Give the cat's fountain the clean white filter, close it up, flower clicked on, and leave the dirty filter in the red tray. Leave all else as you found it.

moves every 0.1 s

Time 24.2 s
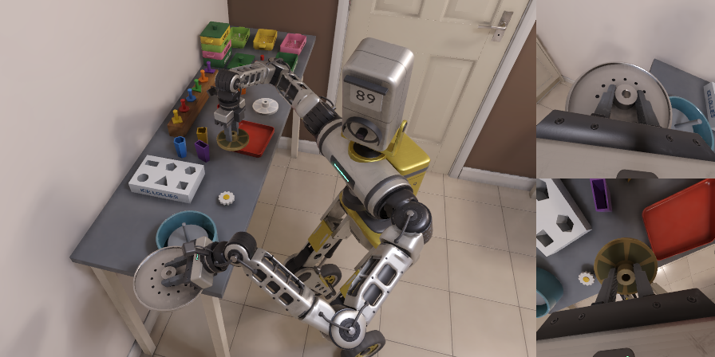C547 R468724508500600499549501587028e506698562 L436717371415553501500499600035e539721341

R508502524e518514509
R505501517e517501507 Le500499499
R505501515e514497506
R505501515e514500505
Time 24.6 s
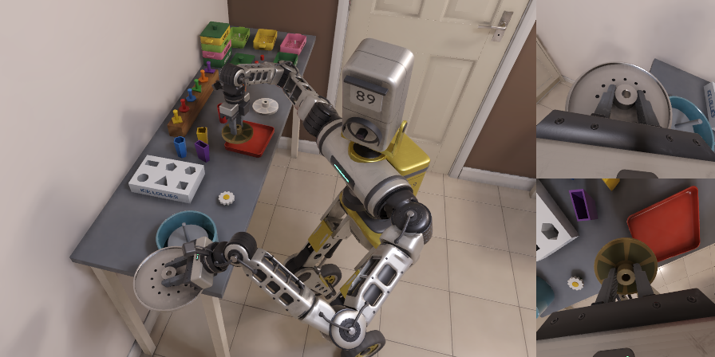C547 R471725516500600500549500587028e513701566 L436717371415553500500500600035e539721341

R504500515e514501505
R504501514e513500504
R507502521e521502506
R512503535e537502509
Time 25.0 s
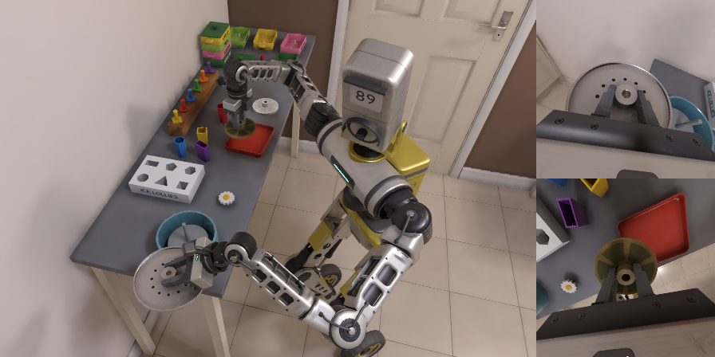C547 R473725524500600500549500587028e521702568 L435717371415553501500499600035e539721341

R515505545e548499509
R516508548e550491505
R514516543e549486502
R511530533e543480498
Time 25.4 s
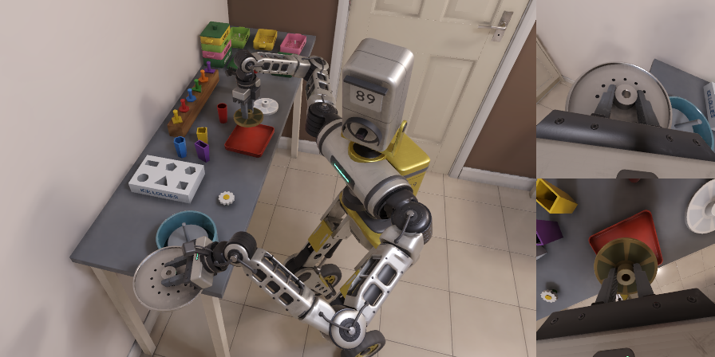C547 R480730544500600500549500587028e543699570 L436717371415553501500499600035e539721341

R507537521
R503534509
R500525502
R500512500
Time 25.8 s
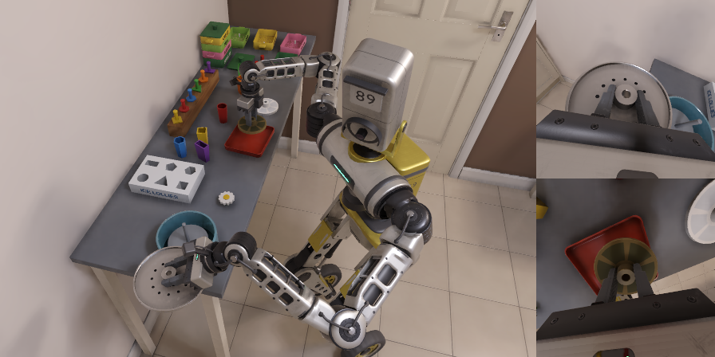C547 R482744549500600500549500587028e551695569 L436717371415553500500500600035e539721341

hold
R500500499
hold
R500500500
hold
R499503495
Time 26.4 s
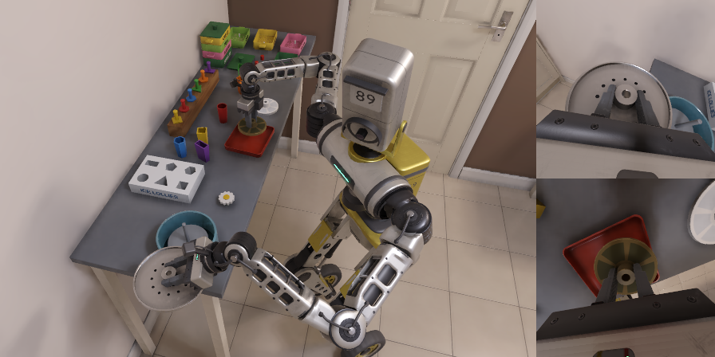C547 R482745549500600500549500587028e551695569 L436717371415553500500500600035e539721341

R496510483
R496517479
R498520487
R499519496
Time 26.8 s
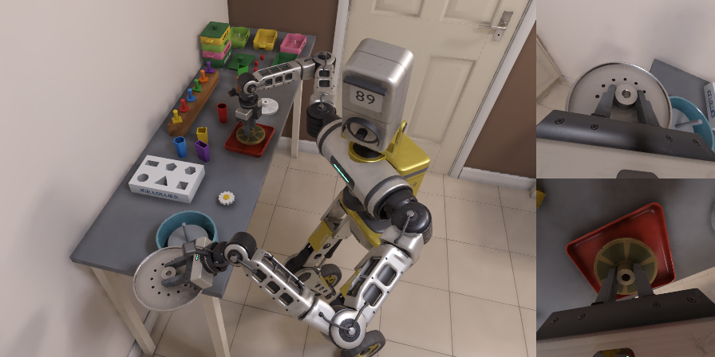C547 R480752543500600500549500587028e547695570 L436717371415553500500499600035e539721341

R500516499
R500510500
R500504500
Re500503500
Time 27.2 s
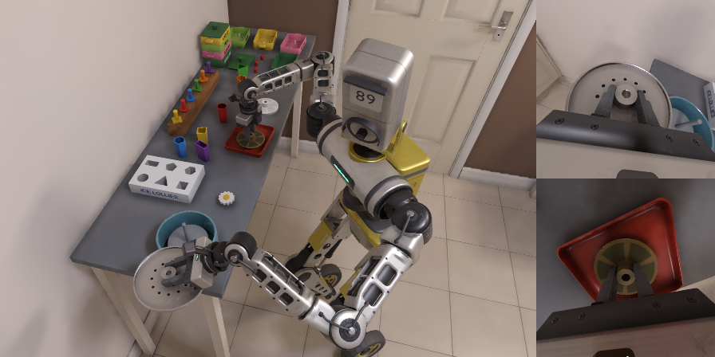C547 R480756542500600500549500587028e546695570 L436717371415553501500500600035e539721341

hold
hold
R500500500500500500526
hold
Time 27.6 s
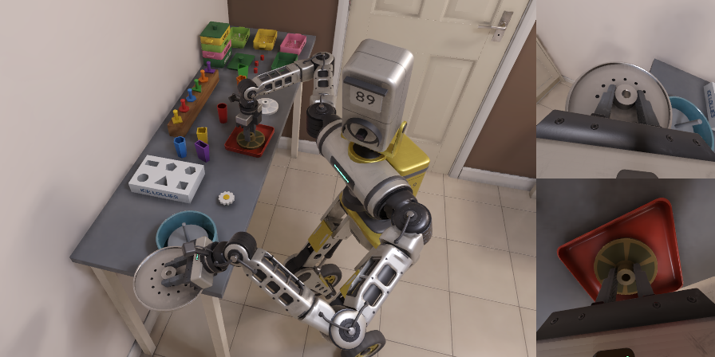C547 R480756542500600500549500587028e547695570 L436717371415553500500500600035e539721341

hold
hold
R500492500
R500475500
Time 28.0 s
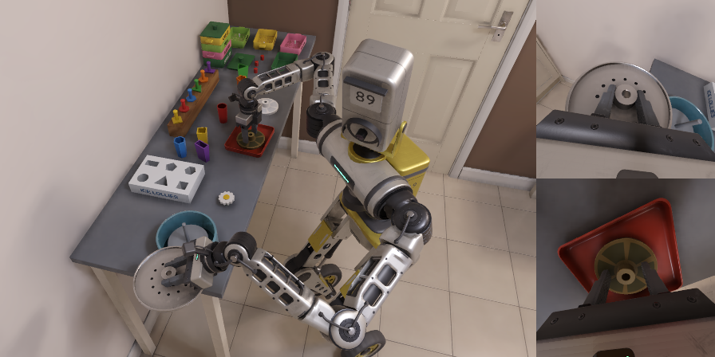C547 R480755542500600500549500587054e547695570 L436717371415553500500500600035e539721341

R501460502e502501500
R503452507
R505455517500503500500e509490499
R509466532500508500500e519478496
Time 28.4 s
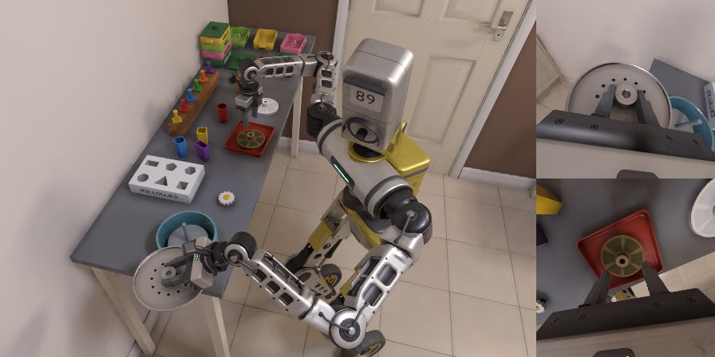C547 R481736546500600500551500586054e548694570 L436717371415553501500499600035e539721341

R512479544500511500500e523480494
R513490551500512500500
R513497553500512500500
R514500553500511500500
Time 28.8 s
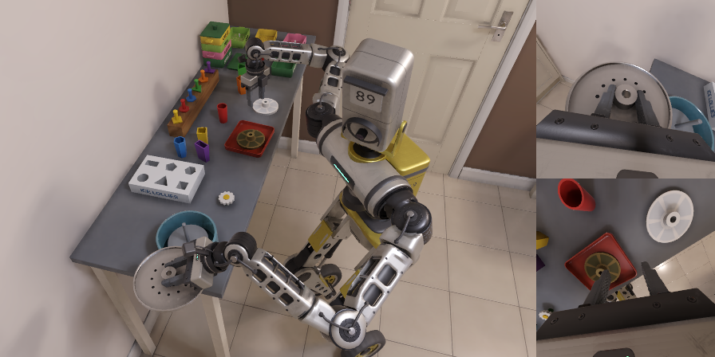C547 R487730567500600499565501576054e558688567 L436717371415553501500499600035e539721341

R514501553501511500500
R514502553501512500500
R512510549501511500500e499504501
R510525540501509499500e498510502
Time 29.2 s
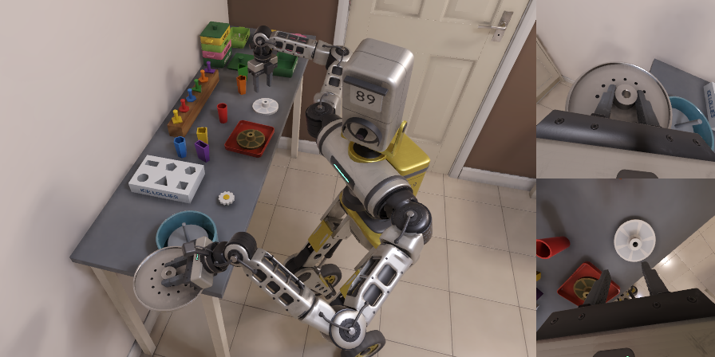C547 R493732590500600499577501564054e560688567 L436717371415553501500499600035e539721341

R507535527501506500500
R503535512
R501526503
R499513500500500500500
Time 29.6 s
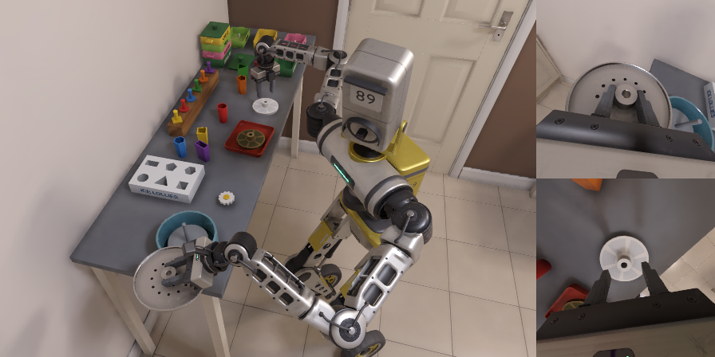C547 R495746597500600500580500560054e560692567 L436717371415553500500500600035e539721341

hold
R500500500
hold
R500500500
hold
R500504499
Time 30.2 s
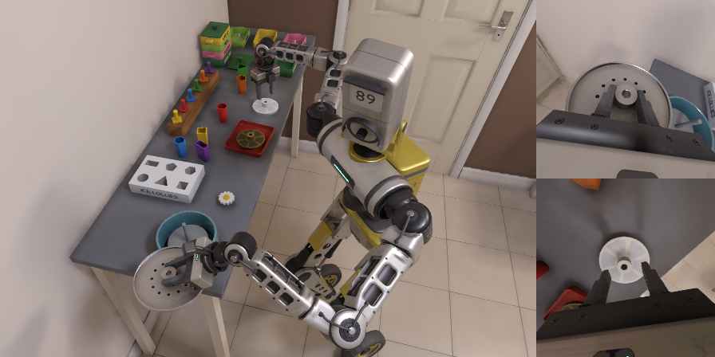C547 R495747597500600500580500559054e560692567 L436717371415553500500500600035e539721341

R500513497
R500519497
R500518498
R500514498
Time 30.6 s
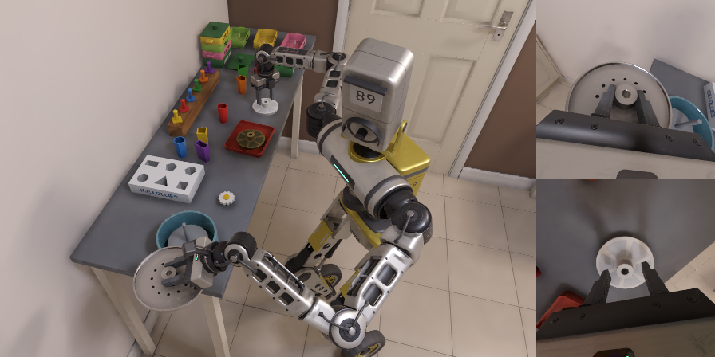C547 R495754596500600500580500559054e561694567 L436717371415553501500500600035e539721341

R500512499e501508500
R499509500e498506501
Re500502500
hold
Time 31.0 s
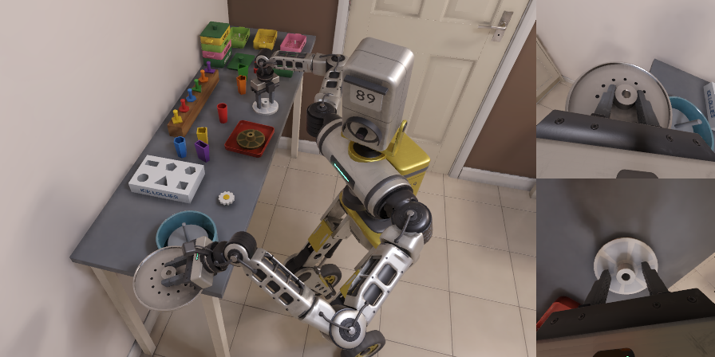C547 R494757596500600500580500559054e560696567 L436717371415553500500500600035e539720341

hold
hold
R501500500500500500472
hold
hold
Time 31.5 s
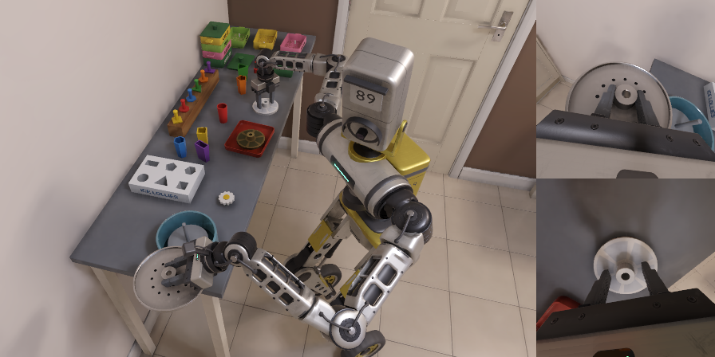C547 R495757596500600500580500559054e561696567 L436717371415553500500500600035e539721341

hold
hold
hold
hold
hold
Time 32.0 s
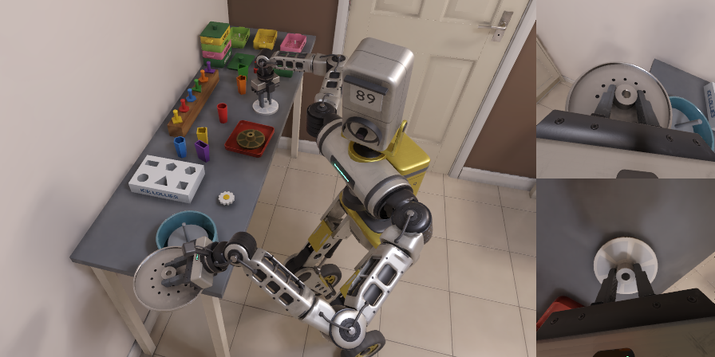C547 R495757596500600500580500559029e561696567 L436717371415553500500500600035e539720341

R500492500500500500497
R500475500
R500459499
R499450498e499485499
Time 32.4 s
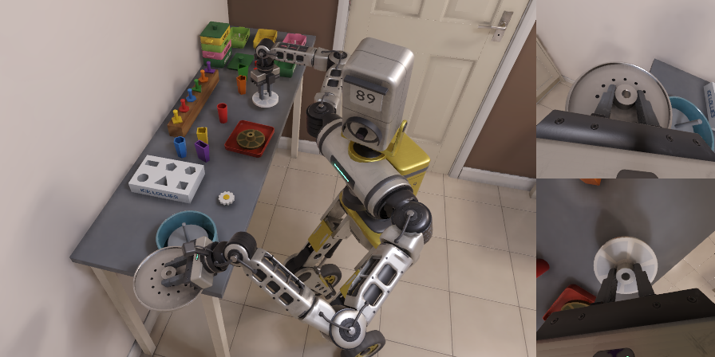C547 R494744596499600500580500559030e561692567 L436717371415553500500500600035e539720341

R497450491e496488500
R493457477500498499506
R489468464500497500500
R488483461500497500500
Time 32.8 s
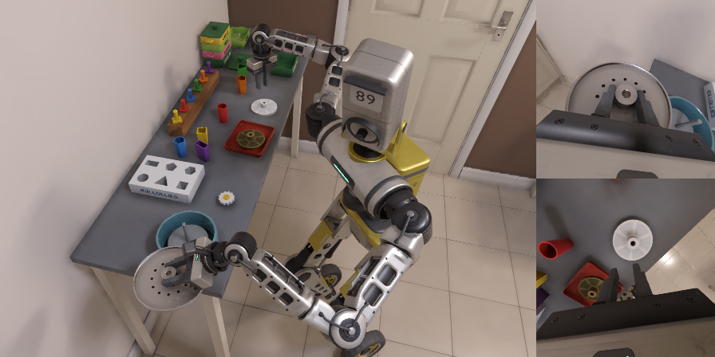C547 R491727584499600501579500562026e560687567 L436717371415553500500499600035e539721341

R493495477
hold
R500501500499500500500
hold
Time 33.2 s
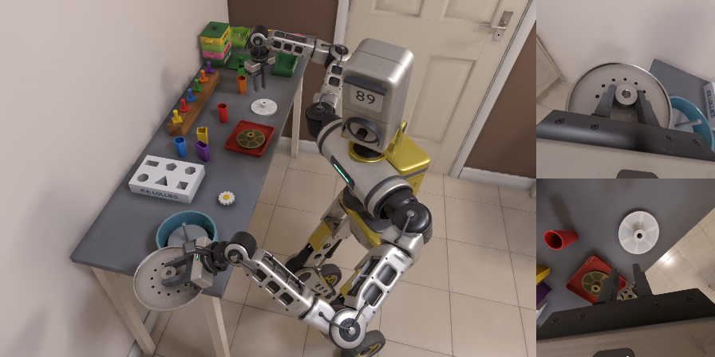C547 R490727581500600500578500562026e559686567 L436717371415553501500500600035e539721341

R500502501500500500528
R502511509
R504521517
R506530523
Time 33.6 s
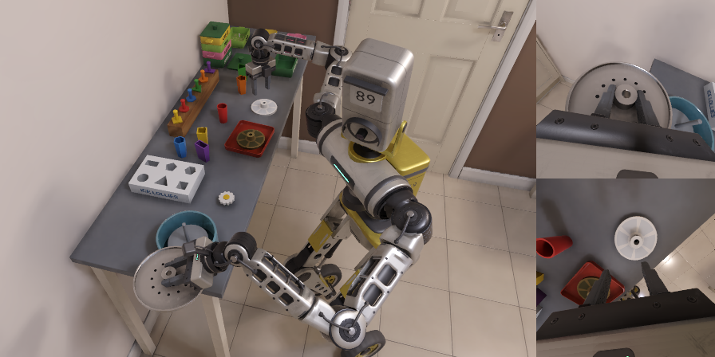C547 R491732584500600500578500562054e560688567 L436717371415553501500499600035e539721341

R506535525500499500500
R505537522
R504537517e498514502
R502532509
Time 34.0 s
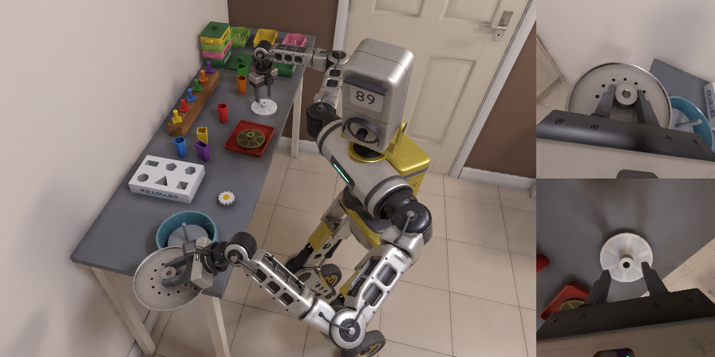C547 R493750594500600500578500563054e560692567 L436717371415553501500499600035e539721341

R501524503
R500517500
R500513499
R500507500
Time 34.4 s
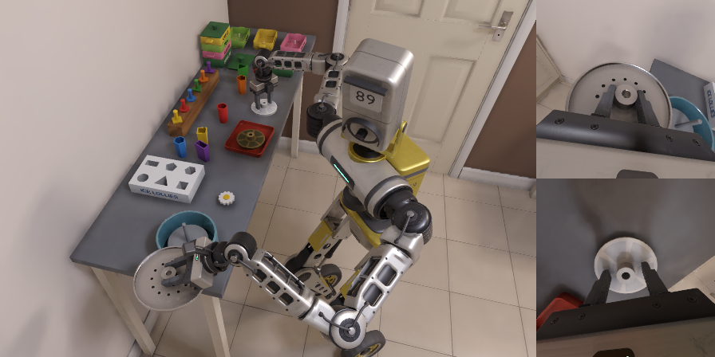C547 R493757594500600500578500563054e560695567 L436717371415553500500500600035e539721341

R500502500
R500500500
hold
R500500500500500500472
hold
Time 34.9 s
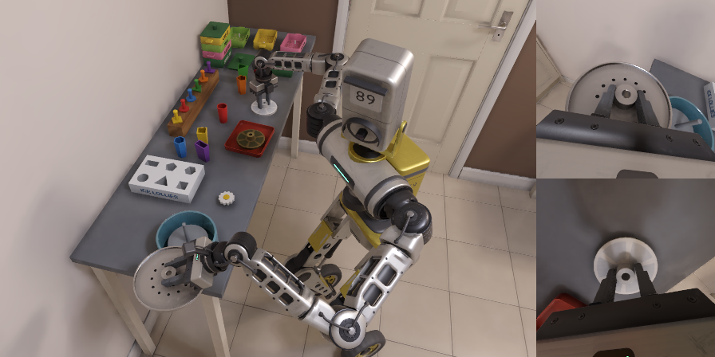C547 R493757594500600500578500563029e560695567 L436717371415553500500500600035e539721341

hold
hold
R500497500
R500482500
R500465500e502493499
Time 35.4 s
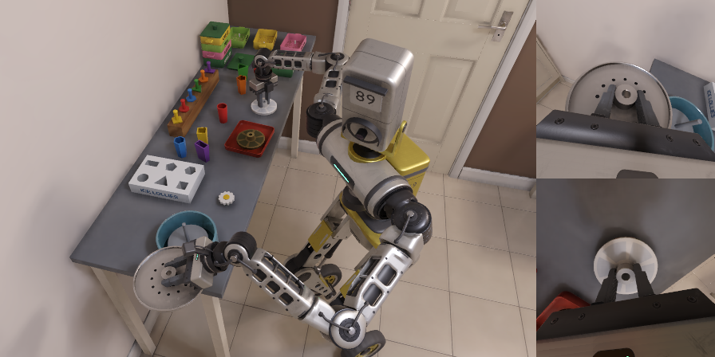C547 R493754594500600500578500563029e560694567 L436717371415553500500500600035e539721341

R500454498
R499450495
R495454484500499500500
R491462470499498500500
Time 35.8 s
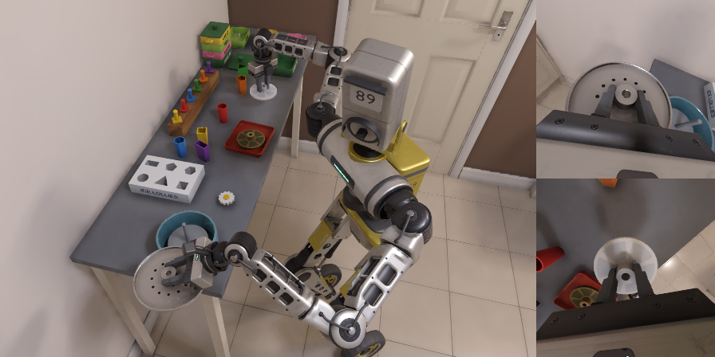C547 R492733591500600500577500563029e559688567 L436717371415553500500500600035e539721341

R487476459499497500500e494496501
R485489452500497500500
R484496449500497500500
R485497448499497500500
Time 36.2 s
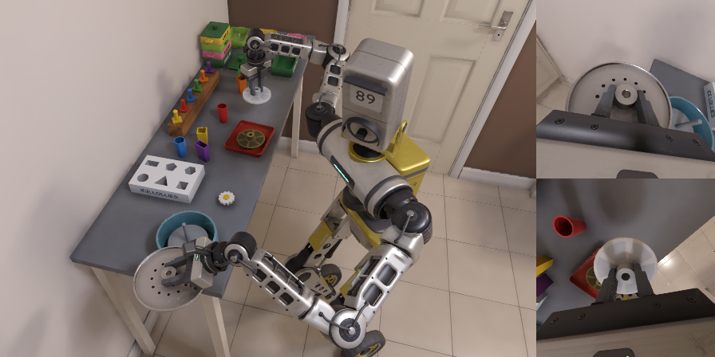C547 R486726571500600500574500567029e556686567 L436717371415553500500500600035e539721341

R484498448499497500500e483488501
R484498448500497500500e478487501
R484498448500497500500
R484498448499497500500
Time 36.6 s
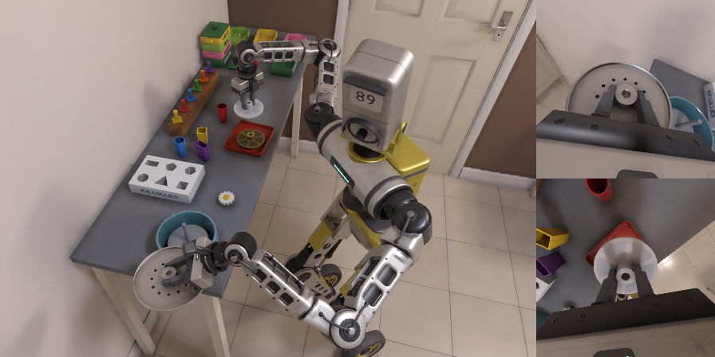C547 R478725548500600501571499570029e546682568 L436717371415553500500500600035e539721341

R484498449499497500500
R484498449499497500500
R484498448499497500500
R484498448499497500500
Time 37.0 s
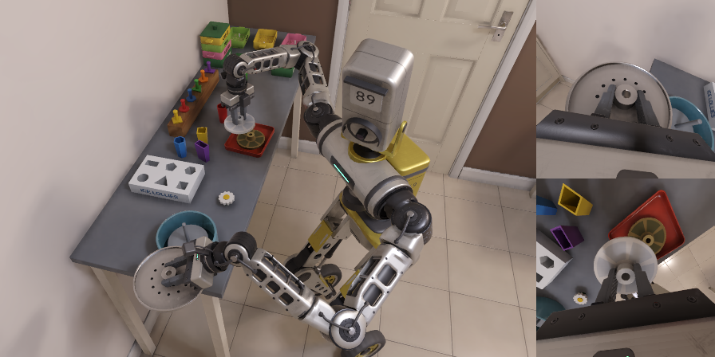C547 R471724525500600500568500574029e526685568 L436717371415553500500500600035e539721341

R484498449500496500500
R484498450500497500500
R486499454499498500500e442531472
R488499460499497500500e456517472 Le501499499
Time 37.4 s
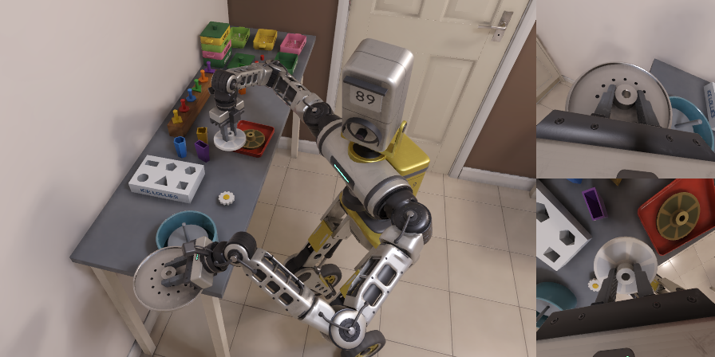C547 R464723503500600500564500577029e499698559 L435717371415553500500500600035e539721341

R488498461500497501500e463504473
R486497456500497501500e462499467
R485498450500497500500e462496462
R484498448500497500500e466492459 Le500501500
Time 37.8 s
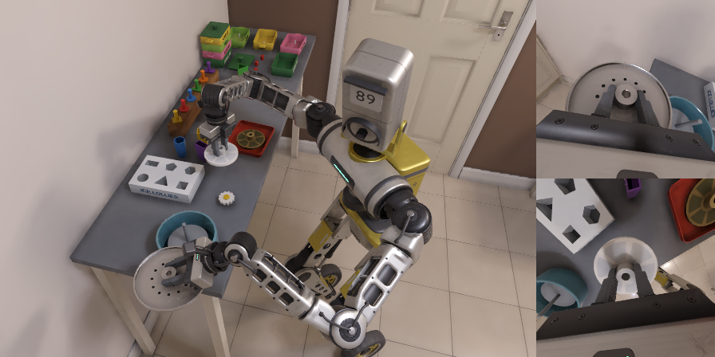C547 R458722483500600501561499579029e482699544 L436717371415553500500500600035e539721341

R484498448499497500500e472486460 Le500500500
R485498448499497500500e477479459
R485498448499496500500e482476461
R484498448499496500500e485475457
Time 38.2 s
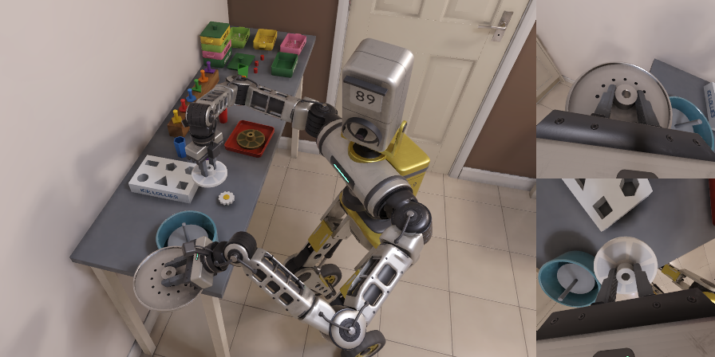C547 R451721460500600501557499582029e471690525 L436717371415553500500500600035e539720341

R484498449499497500500e489475456
R484498449499497501500
R484499448499497501500
R484502448499497500500
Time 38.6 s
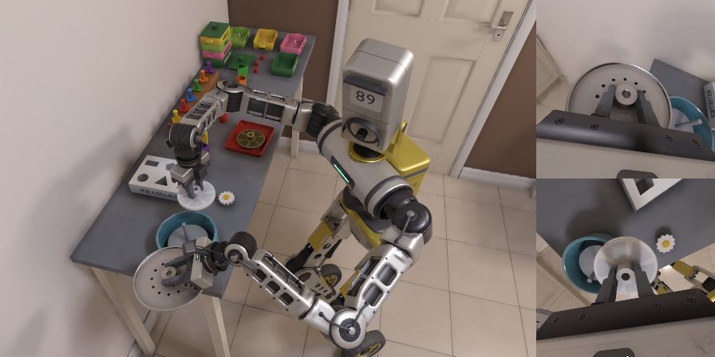C547 R444720437500600501553500585029e466683503 L436717371415553500500500600035e539721341

R484504451499496500500
R487505459
R491505471499498500500
R495503485
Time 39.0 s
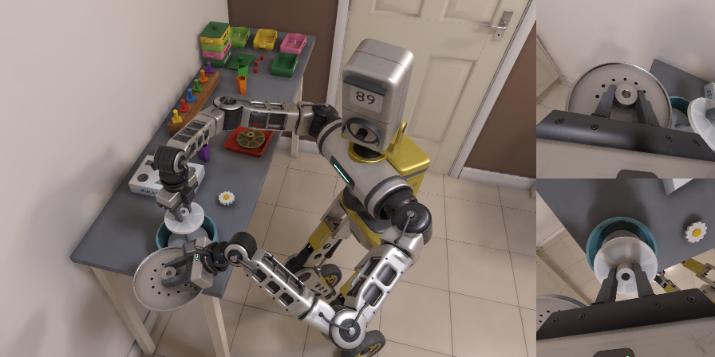C547 R438722419500600501550499587029e467683484 L436717371415553500500500600035e539721341

hold
hold
hold
hold
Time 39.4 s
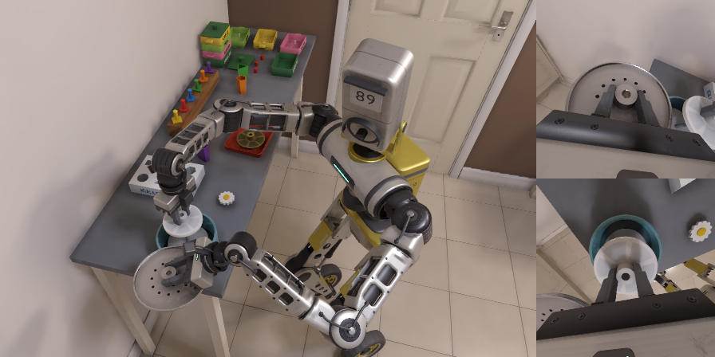C547 R438722418500600500549500587029e467683482 L436717371415553501500500600035e539721341

R500503500
R500507500
R500511500
R500512500
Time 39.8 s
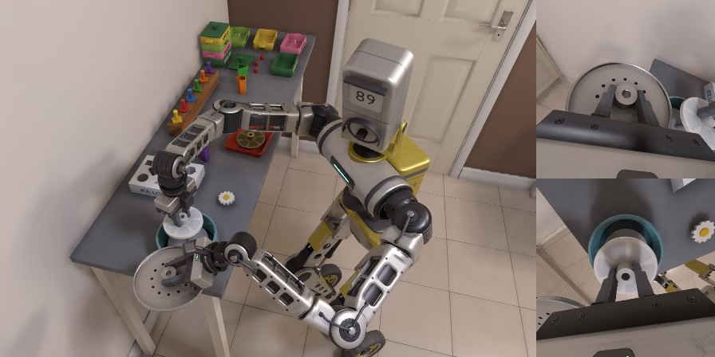C547 R438725418500600500549500587029e467684483 L436717371415553501500499600035e539721341

R501507500
R501502500
hold
hold
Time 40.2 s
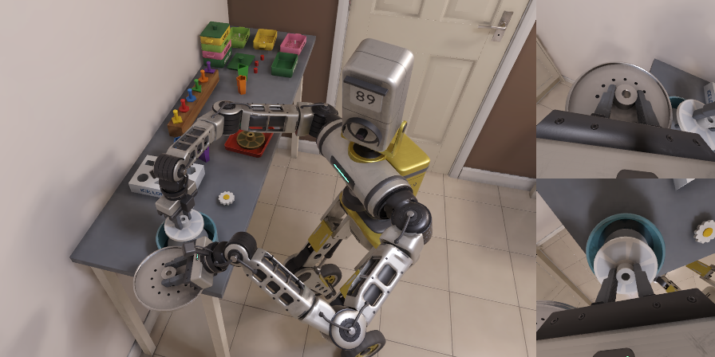C547 R438727418500600500549500587029e467685483 L436717371415553500500500600035e539721341

R500512500
R500524500
R499531500
R499531500
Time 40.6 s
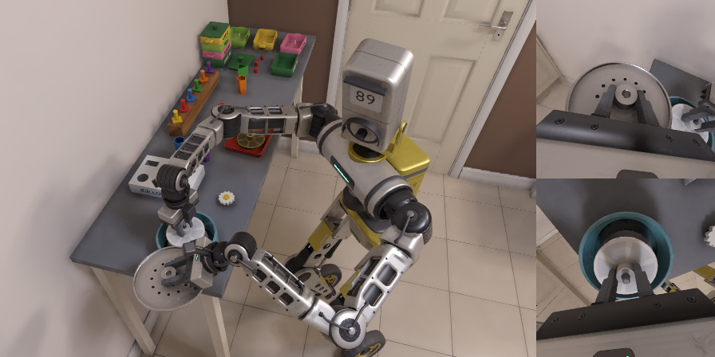C547 R438738418500600500549500587029e466690484 L436717371415553500500500600035e539721341

R501526500
R501518500
R500513500
R500510501
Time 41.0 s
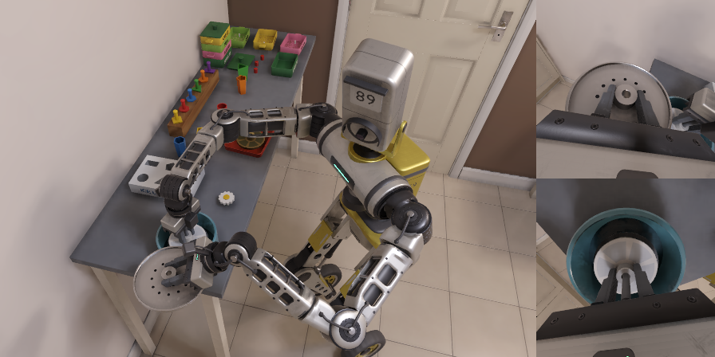C547 R438746418500600500549500587029e465694485 L436717371415553500500500600035e539721341

R500505500
hold
hold
R500501500500500500540
R500501500500500500540
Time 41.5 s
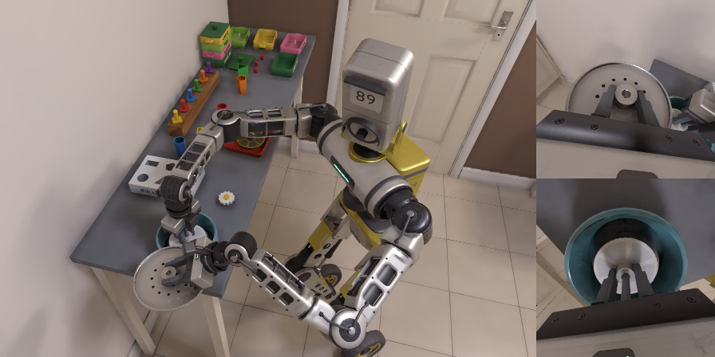C547 R438746418500600500549500587040e465695485 L436717371415553500500500600035e539721341

R500500500500500500532
hold
R500497500
R500483500
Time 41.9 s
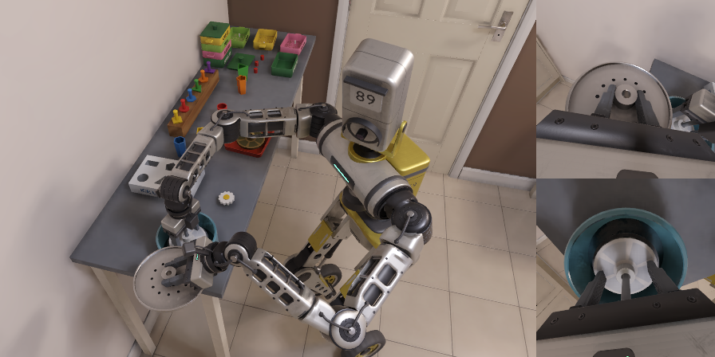C547 R438746418500600500549500587072e465695485 L436717371415553500500500600035e539721341

R500466500
R501456500
R502455502
R506464511
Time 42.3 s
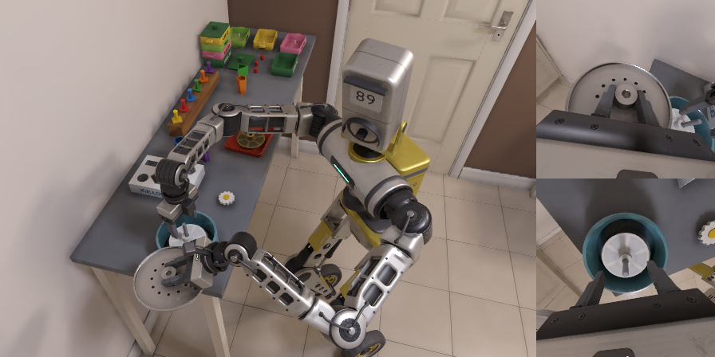C547 R438729418500600500549500587072e466686484 L436717371415553500500500600035e539721341

R511476522 L500499503
R516491533 L500500516500503500500
R520503539 L500501532500506500500
R522508542 L500502543500508500500
